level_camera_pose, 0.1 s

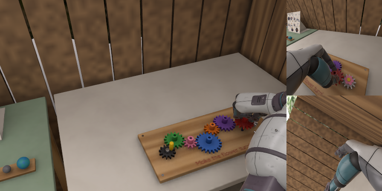R 467 319 706, -99 -10 13, 14 -6 99, 119, tips 21 -14 152, 30 130 154, 6 130 155. L 330 584 618, 14 92 36, 93 0 -37, 5, tips 22 -39 153, 25 -73 155, 9 -55 79. Camera 667, -2 62 79, 100 2 0
R617580427401490513514494599119t500500500i500500500m500500500 L583646404514592536593500463005t500500500i500500500m500500500

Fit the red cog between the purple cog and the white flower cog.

L583646404515592536593499463000t501490497i501510497
